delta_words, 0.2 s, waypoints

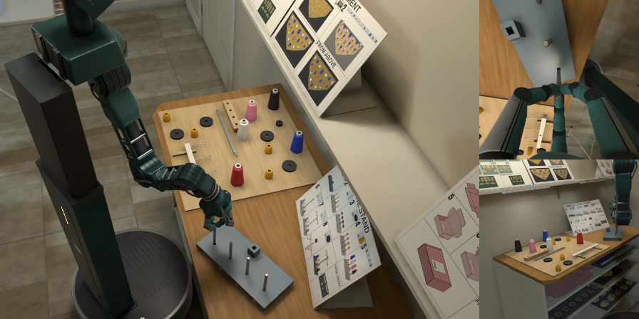R -31 1295 899, -2 100 1, -100 -2 1, 4, tips 0 -10 151, 9 5 152, -9 5 151. Base. Camera 1440, 3 74 67, 100 -4 0

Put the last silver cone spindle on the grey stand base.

R down 6 tipaway 0 close 4t501512494i487488490m513492492 B500500500
